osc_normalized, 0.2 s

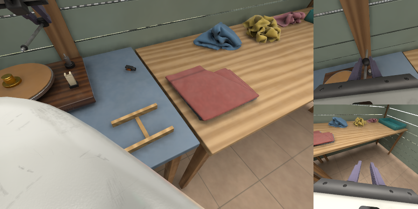R 514 -512 171, 75 31 -58, 38 -92 0, 34. L 344 663 237, 42 62 -66, 83 -56 0, 27. Base. Head 35 50. Camera 133 44 422, 53 37 -77, 57 -82 0

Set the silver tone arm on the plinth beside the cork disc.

[0.000, 0.000, 0.000, 0.000, 0.000, 0.000, 0.48, 0.035, -0.013, -0.267, 0.001, -0.008, 0.209, 1.00, 0.000, 0.000, 0.000, 0.000, 0.000]
